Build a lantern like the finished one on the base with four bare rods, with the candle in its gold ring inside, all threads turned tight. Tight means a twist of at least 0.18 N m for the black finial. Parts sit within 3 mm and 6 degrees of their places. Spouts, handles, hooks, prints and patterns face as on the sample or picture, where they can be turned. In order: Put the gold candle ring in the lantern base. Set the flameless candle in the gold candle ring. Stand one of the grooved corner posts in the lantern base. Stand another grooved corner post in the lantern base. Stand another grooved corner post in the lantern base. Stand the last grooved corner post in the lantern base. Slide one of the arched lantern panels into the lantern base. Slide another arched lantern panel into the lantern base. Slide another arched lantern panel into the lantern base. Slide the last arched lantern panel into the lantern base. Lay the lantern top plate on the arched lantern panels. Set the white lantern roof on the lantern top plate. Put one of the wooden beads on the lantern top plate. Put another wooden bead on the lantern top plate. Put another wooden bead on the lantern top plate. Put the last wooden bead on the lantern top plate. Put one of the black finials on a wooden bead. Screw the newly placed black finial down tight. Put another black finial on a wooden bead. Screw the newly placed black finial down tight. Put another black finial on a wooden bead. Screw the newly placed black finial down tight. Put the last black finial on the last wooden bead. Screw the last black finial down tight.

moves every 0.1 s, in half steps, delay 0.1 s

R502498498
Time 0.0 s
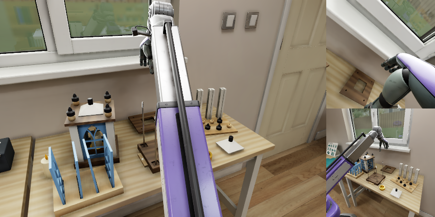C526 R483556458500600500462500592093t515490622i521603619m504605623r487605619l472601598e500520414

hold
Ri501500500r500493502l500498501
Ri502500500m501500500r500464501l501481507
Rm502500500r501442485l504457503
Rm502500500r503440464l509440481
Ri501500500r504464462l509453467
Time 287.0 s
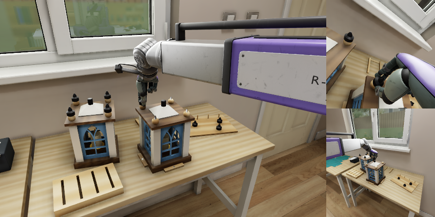C526 R481581428495600500493500600016t510532621i524562623m506563622r492528564l483531556e505528381

hold
Rt515525489
R500498498
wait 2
R500498500500514500500t516525488i497484495
R502498500500526502500
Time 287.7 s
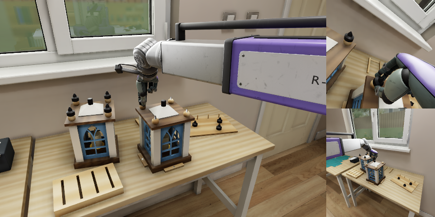C526 R481581428495600500496500600016t511532621i524562623m506563622r492528564l483531556e505528381

R502498498500532502500
R502498498500530502500
R502498500500520502500
hold
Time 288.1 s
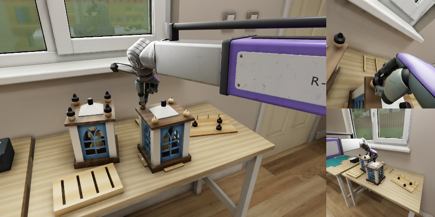C526 R481581428494600501512500599015t511533621i525562623m506563622r492528564l483531556e501528381

R500498500500504500500t517525488i496483495
hold
hold
Rt509513496i498491498m500494498r500500499
R500496498t499500500i501500500m500501500r500500501l499500500
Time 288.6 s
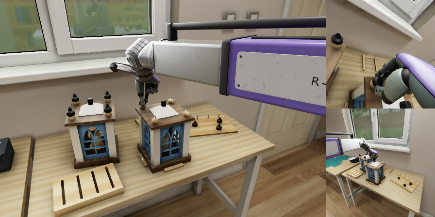C526 R481581428494600501514500599016t511532621i524563623m506563622r492528564l483531556e500528381

Rt500499500i501500500r499500500l500500499
Ri500501500m500501500r500500499l501500500
Rt502500500r500500499l501500500
R502494500t502499500i500501500m500501500
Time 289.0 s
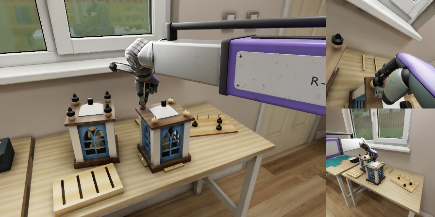C526 R480581428494600501515500599020t510530621i525565623m506565623r492528565l483531555e500528381

R502482500t502495499i500505499m500504499r500500501l500500501
R504466500t503491500i500511499m500510500r500501505l500499505
R508446510500496500500t504489500m500510500r500501505l499500507
R516438526500492500500t503493501i499506500m500506500l499501510
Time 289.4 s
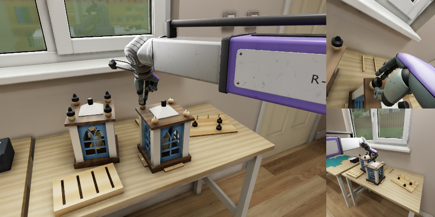C526 R480576428494600501515500599034t513524621i524572623m506572622r492529568l483530558e501523381

R532460556500482500500t501498501r499502506l500501508
R548490584500474500500l500501504
R560518600500468498500r499502504l500501502
R564530598500464498500r500501503l500501502
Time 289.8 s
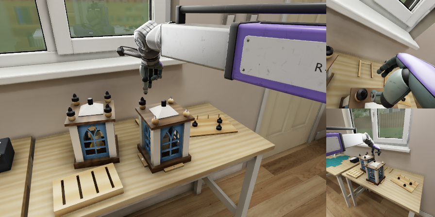C526 R487571440495600500501500600042t515519622i523576623m506576622r491531575l482531567e510520395

R568540590500460498500l500501502
R574548584502458500500r500500502l500501502
R578554574502458500500l500500503
R584560566502456498500
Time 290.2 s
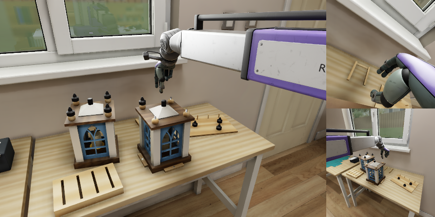C526 R498578456496600498478501597042t515520622i523576623m506576622r491531577l482532568e522526409

R586562554502456498500
R588568546502456498500
R588570536502456498500
R590576528502456498500
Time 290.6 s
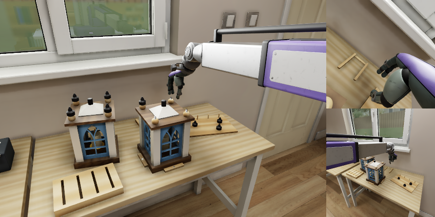C526 R517593469498600498447501584042t515520622i523576623m506576622r491531578l481532571e546540426

R586580518502460498500
R582584514502462500500
R570586508502466500500
R558584506502472498500
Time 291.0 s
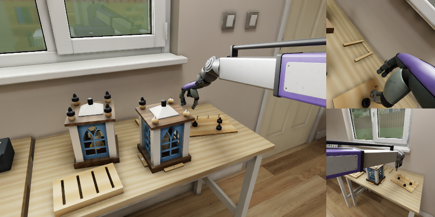C526 R533609473499600499426500567042t515520622i523576623m506576622r491531578l481532571e564555434

R536570502502480498500
R518552500502486500500
R508528498
hold
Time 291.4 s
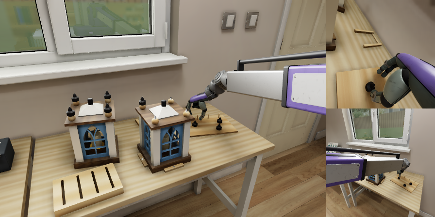C526 R540623474499600500417499556042t515520622i523576623m506576622r491531578l481532571e569565437

hold
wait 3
R500496500
hold
hold
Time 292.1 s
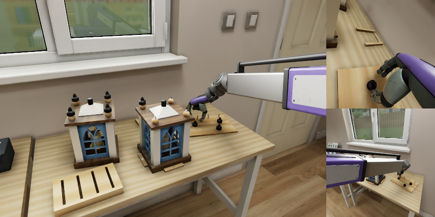C526 R540623474500600500417499556042t515520622i523576623m506576622r491531578l481532571e569565437

hold
R500518498t500503500i500498500m500498500
R502538498t500505500i500496500m500496500
R502542498
R502528498t500504500i500496500m500496500
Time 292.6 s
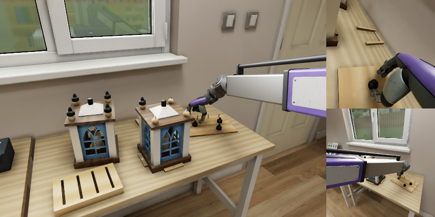C526 R540627474500600500417499556037t515522622i523574623m506574622r491531578l481532571e569569437

R500512498t500504500i500497500m500496500
Rt500504500i500496500
Rt500504500i500497500m500496501
Rt500504500i500497500
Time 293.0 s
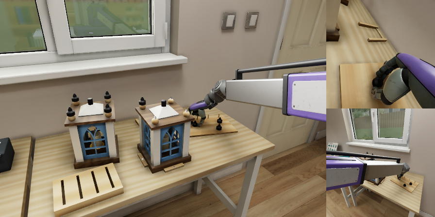C526 R540631474500600500417499556027t515527622i523569623m506569622r491531578l481532571e569572437

Rt500504500i500496500m500496500
Rt500504500m500494500
Rt500499500i500496500m500499500
Rt500503499i500499500m500498499
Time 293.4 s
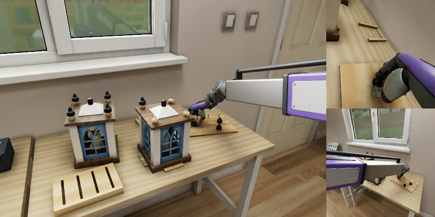C526 R540631474500600500417499556021t515530623i524565623m506565624r491531578l481532571e569572437

Rt501510497i500498499m500496498r500499497l501500498
Rt502516495i499495499m500493497r500499496l502499496
Rt502516494i499494498m499492497r500499496
Rt501515495i499493499m499491497r500499496l502500496
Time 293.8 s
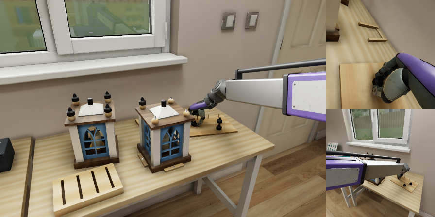C526 R540631474500600500417499556018t515532622i524565623m507565623r491531576l482531568e569572437

Ri499493498r500499496l502500496
Rr500499496l501499496
Rr500499496l501499496
Rr500499496l500499496
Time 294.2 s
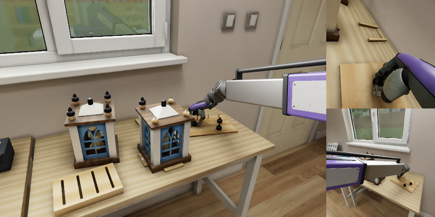C526 R540631474500600500417499556018t515532622i523564622m506565623r492529572l483531562e569572437

R502494498r500499496
R502482498r500499496l500500498
R500466498500498500500r500500496
R494444492500494500500
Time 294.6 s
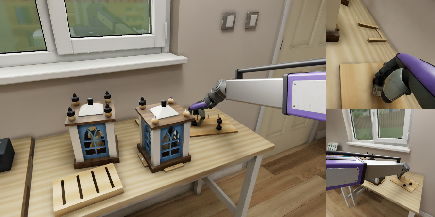C526 R540630474500600500417499556018t515532622i523564622m506565623r492528568l483530559e569571437

R484428482500486500500r500500497l501501499
R474416470500476498500
R464408460502468498500
R458406454502464500500
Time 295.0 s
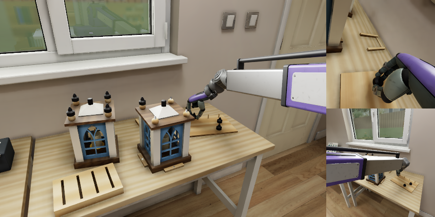C526 R536615470501600501411500546018t515532622i523564622m506565623r492528565l484531557e566556435

R456408450502462500500t500514495r500501497
R454408450500460500500
R452408450500462500500
R452412448500470502500
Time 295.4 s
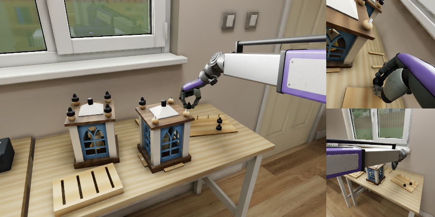C526 R527597460501600502402500522018t515532622i523564622m506565623r492529564l484531556e559540432

R452412446500478502500
R448414444
R446418442500494500500
R446434442
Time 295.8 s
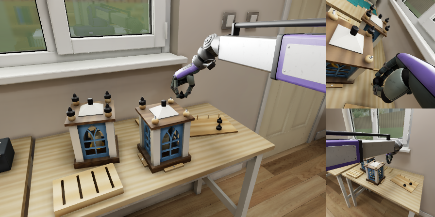C526 R518582451500600503400500509018t515532622i523564622m506565623r492529564l484531556e553529427

R452454446
R468490462
R486516482
R498522494
